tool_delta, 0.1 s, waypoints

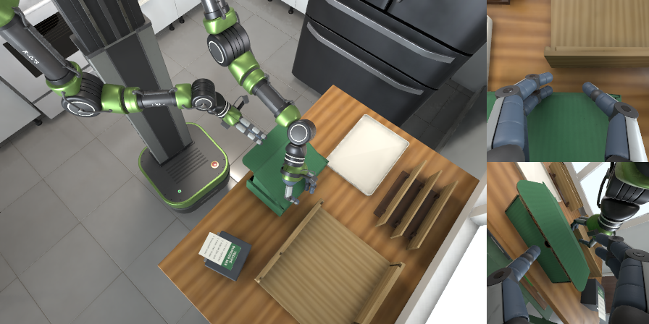R 57 829 456, 80 34 -50, 2 -84 -55, 85, tips 0 -52 145, 12 50 147, -12 50 147. L 204 903 275, 36 85 -39, -74 0 -68, 45, tips 0 31 145, 12 -31 146, -12 -31 147. Base. Camera 993, 0 92 40, 100 0 0

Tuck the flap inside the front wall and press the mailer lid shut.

R507515496500500501501t500500500i500500500m500500500 L500501500500499500501t500500500i500500500m500500500 B500500500
